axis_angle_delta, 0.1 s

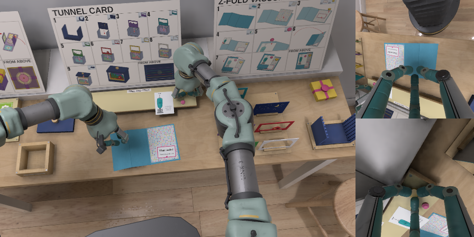R 656 -243 35, 1 0 -100, -100 9 -1, 12, tips 0 -15 132, 12 6 132, -11 7 132. L 492 17 121, -19 -29 -94, -49 86 -17, 10, tips 0 13 147, 11 -6 147, -11 -7 147. Base. Camera 127 -97 1081, 38 -8 -92, -21 -98 0

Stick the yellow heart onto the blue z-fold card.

right position: 0.0 0.0 1.2; rotation: -0.30 0.77 0.56 0.1; gripper: 0.0; thumb: 0.0 0.3 -0.1; index: -0.4 -0.3 -0.3; middle: 0.4 -0.2 -0.3
left position: 0.0 0.0 0.0; gripper: 1.0; thumb: 0.0 0.0 0.0; index: 0.0 0.1 0.0; middle: 0.0 0.0 0.0
base: 0.0 0.0 0.0
